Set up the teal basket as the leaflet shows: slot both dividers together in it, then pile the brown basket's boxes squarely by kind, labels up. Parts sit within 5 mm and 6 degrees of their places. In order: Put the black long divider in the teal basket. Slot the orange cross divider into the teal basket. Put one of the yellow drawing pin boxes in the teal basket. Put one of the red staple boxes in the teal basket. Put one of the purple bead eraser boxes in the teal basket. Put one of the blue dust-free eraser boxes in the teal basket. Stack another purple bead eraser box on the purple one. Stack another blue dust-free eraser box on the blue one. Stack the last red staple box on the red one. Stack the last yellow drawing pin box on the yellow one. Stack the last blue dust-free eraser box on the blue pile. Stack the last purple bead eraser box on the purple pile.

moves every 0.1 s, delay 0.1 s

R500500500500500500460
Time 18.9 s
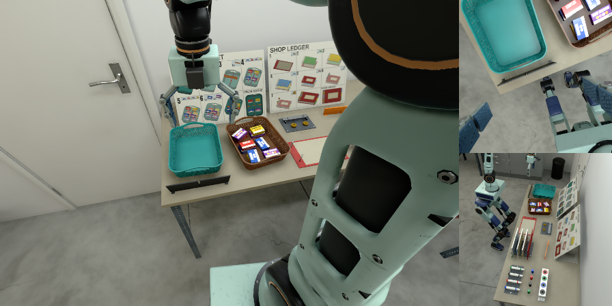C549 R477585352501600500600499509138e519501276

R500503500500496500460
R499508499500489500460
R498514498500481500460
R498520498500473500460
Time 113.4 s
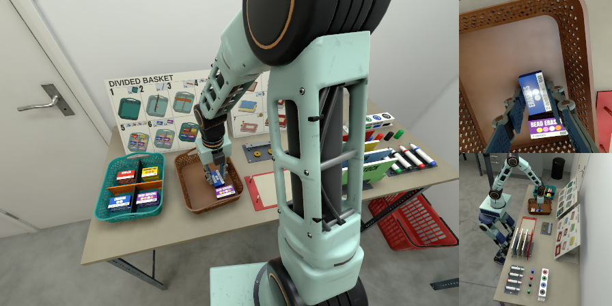C549 R482648352501600499591500542035e511511304

R499472500
R494458499500503500500
R487452497500508500500
R476462492500516500496
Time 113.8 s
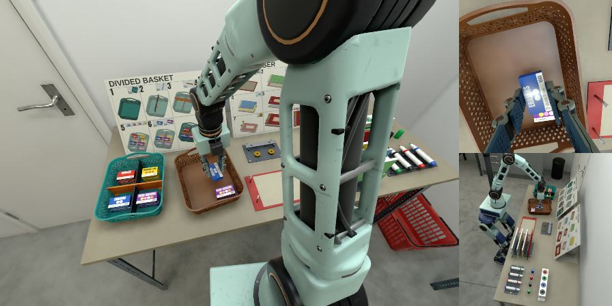C549 R481635352501600499592499539035e513508297

R466478488499524500508
R459491487499528500500
R458497486500528500500
R458500485500528500500
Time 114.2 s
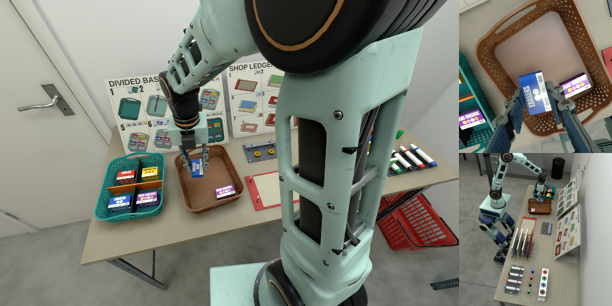C549 R466626347501600499600499504035e511506291

R458501486500529501500
R458501486500529501500
R459500486500529501500
R459499486500528501500
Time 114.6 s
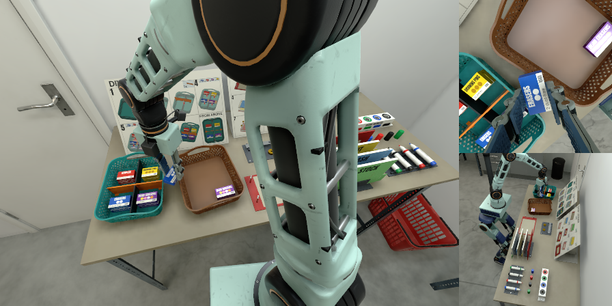C549 R448626341501600499593498462035e503508292

R459500486500528501500
R459500486500528500500
R459500487500529500500
R459500487501528501500
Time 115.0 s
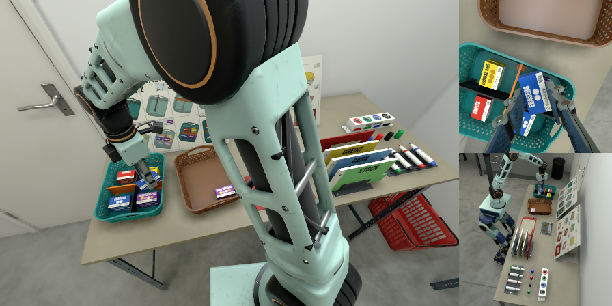C549 R430626335501600499569498427035e493511292

R459501486501529501500
R459502485500528501500
R463505487500526500500
R473509491500519500500
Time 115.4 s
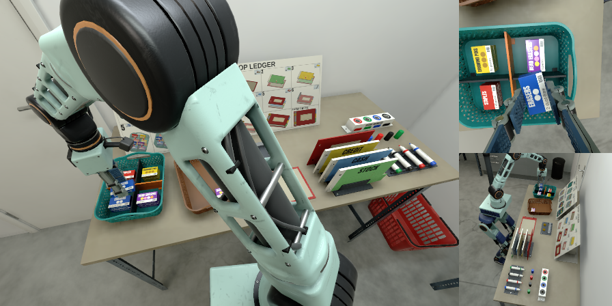C549 R412627329501600499532499405035e482517291

R483512494500512501500
R492508498
R498503500
hold
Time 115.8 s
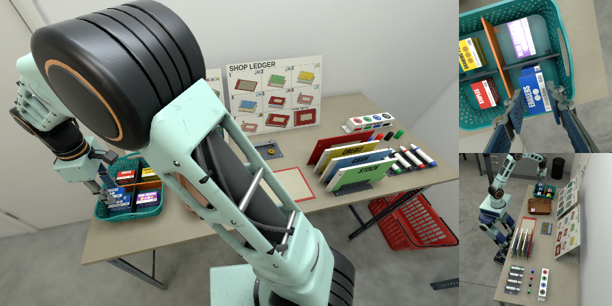C549 R405631326500600499517499402035e475521290

hold
R501512501
R501525501
R501526501
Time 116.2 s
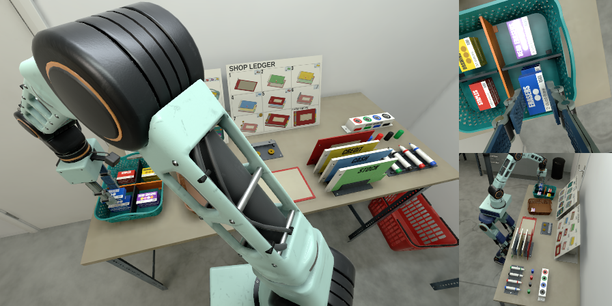C549 R406634327500600499518499402035e474521290

R501518500
R500508500
R500503500
hold
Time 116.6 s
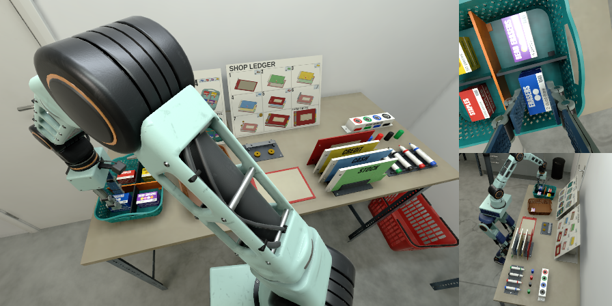C549 R406641327500600499518499402035e472524292

hold
R500500500501500500514
hold
R500500500500500500500
hold
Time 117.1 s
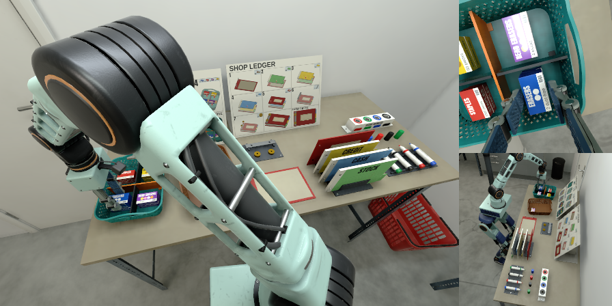C549 R406641327500600500518500402048e472524291

R501493500
R502480500
R514470502
R533468505500499500500
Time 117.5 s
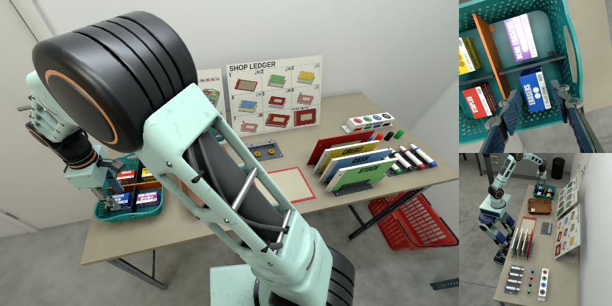C549 R406637327500600500518500402049e473522291

R549476507500498500500
R559488508499497500500
R563497509499497499500
R564500509500497499500
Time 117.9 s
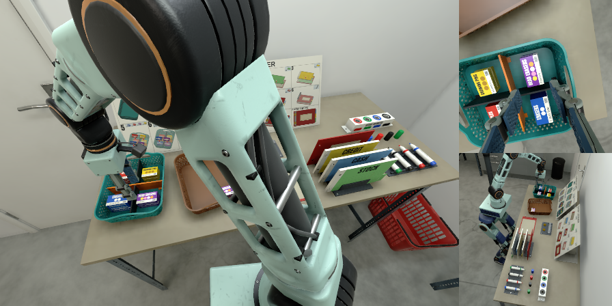C549 R425627330499600500520500402049e489512287

R564500508500497499500
R564500509500497499500
R563500509500498499500
R563500509500498499500
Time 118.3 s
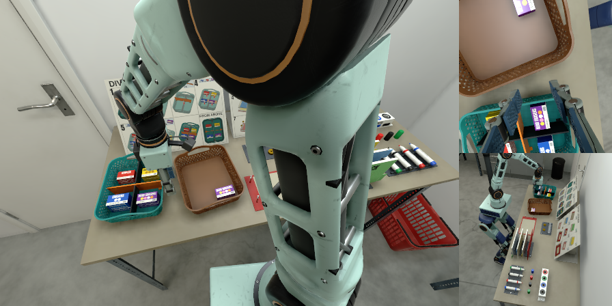C549 R453627334499600500525500403049e504505283

R564501509500497499500
R562502508499497498500
R551506507500498498500
R533512505500499499500
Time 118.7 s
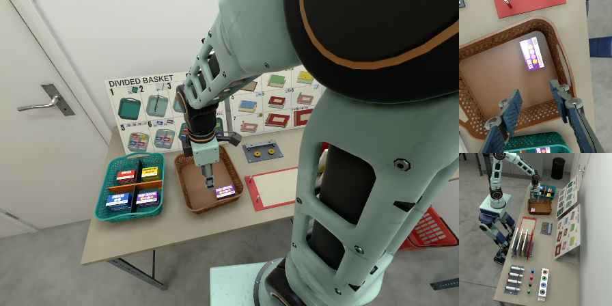C549 R481627337500600499529499404049e515502278

R518512503500499499500
R507506502
hold
hold
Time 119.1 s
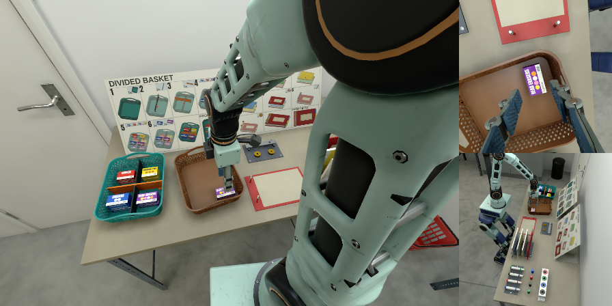C549 R491631339500600499530499405049e517502279

hold
R500514500500500500497
R500528500
R500534500
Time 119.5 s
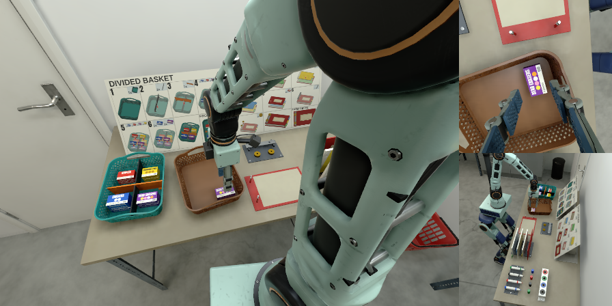C549 R490633339500600499530499405048e515503281

R500531500
R500524500
R500517500
R500509500
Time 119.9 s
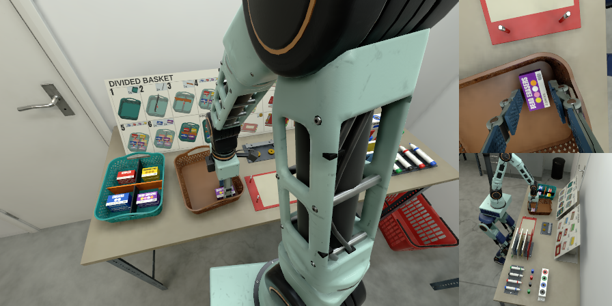C549 R490646339500600499530499405046e510506290

hold
hold
hold
R500500500500500500488
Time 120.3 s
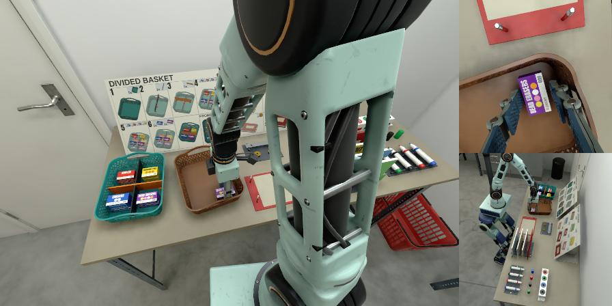C549 R490649339500600499530499405046e508507292

hold
hold
hold
R500492500500500500497
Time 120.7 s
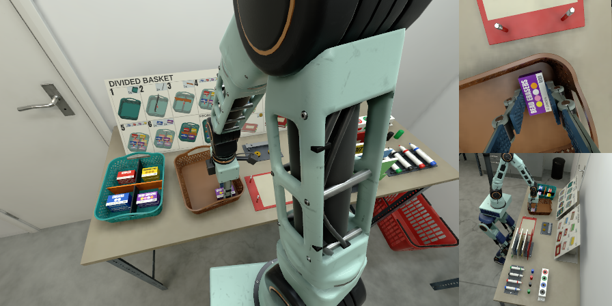C549 R490649339500600499530499405035e508507292

R500478500
R495463499
R488451499500501500496
R473454497499502500508
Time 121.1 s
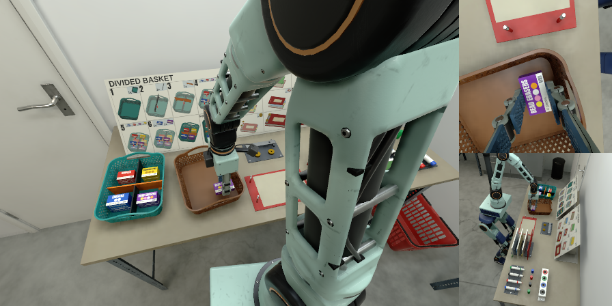C549 R489637338500600500530499405035e512504285

R454472494499503500500
R439488492500503500500
R433498491500504500500
R433500491500504501500
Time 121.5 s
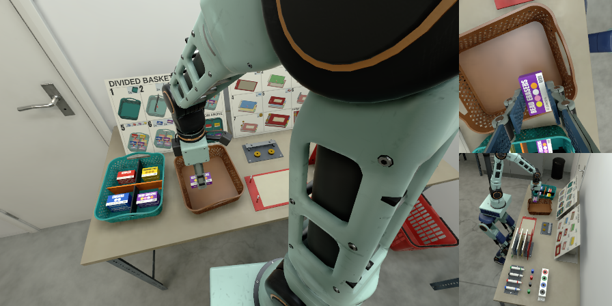C549 R468626336501600500526499403035e512503279

R435501492500504501500
R436502492500504501500
R436503491500503501500
R446507493500503501500
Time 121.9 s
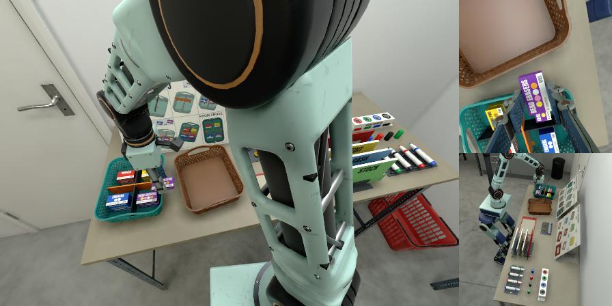C549 R440627332501600499520499402035e498507285

R465513495
R482513498
hold
R500501500500501501500
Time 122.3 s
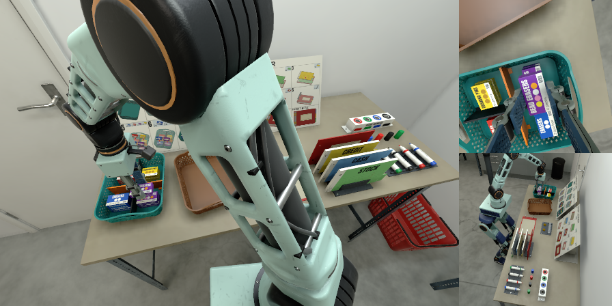C549 R426631330501600499518499402035e487513289

hold
hold
R500500501
R500502501
R500512501500499500500
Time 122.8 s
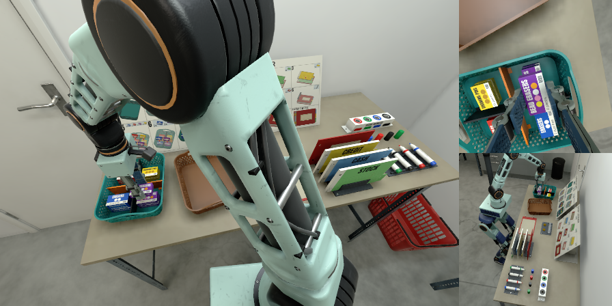C549 R426631330500600499517499401035e487513289

R501523501
R500524501
R500518500
R500509500
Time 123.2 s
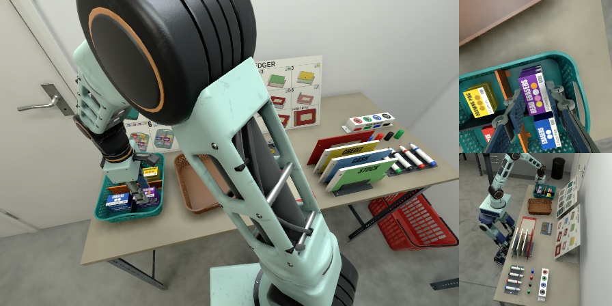C549 R427639331500600499518499402035e484515291

hold
R500500500
hold
R500500500500500500514
hold
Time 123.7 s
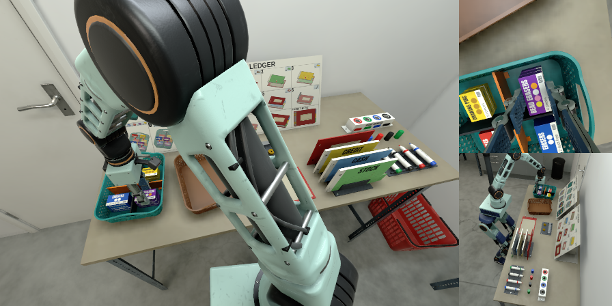C549 R427641331500600499517499402035e483516292

hold
hold
R500498500
R500486500
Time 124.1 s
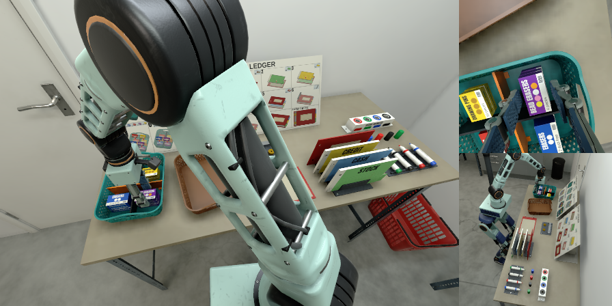C549 R427641331500600499518499402049e483516292

R500470500
R497453504
R493442509
R489438515500499500500
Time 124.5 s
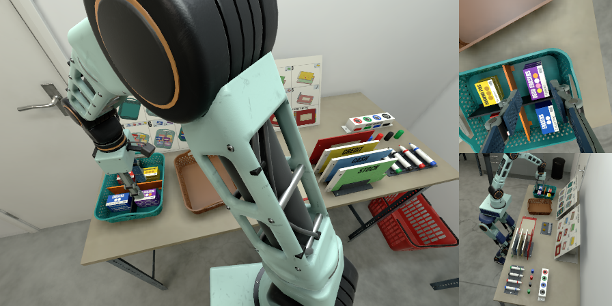C549 R426625332500600500517500402049e488513289

R486444519
R486456518
R489470514
R494484507
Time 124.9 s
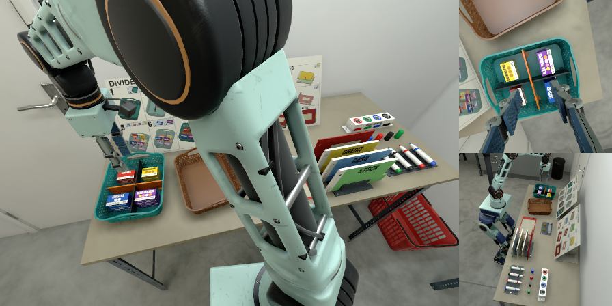C549 R420603339500600500518500402049e490512288

hold
hold
hold
hold
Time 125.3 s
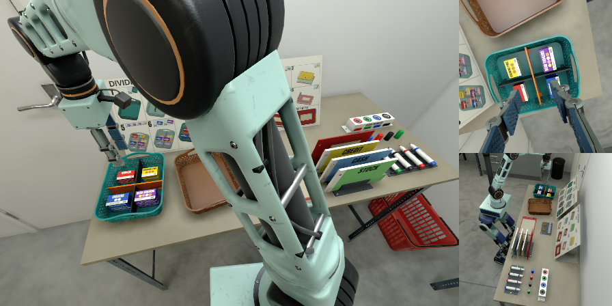C549 R419601340500600500518500402049e489512289

hold
hold
hold
hold
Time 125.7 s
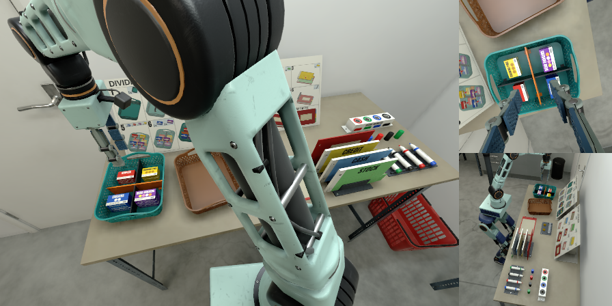C549 R419601340500600500518500402049e489512289

hold
hold
hold
hold
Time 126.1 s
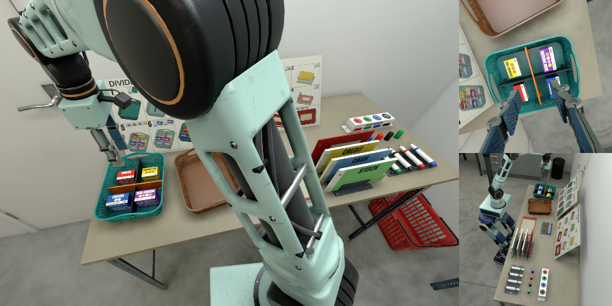C549 R419601340500600500518500402049e489512289

done
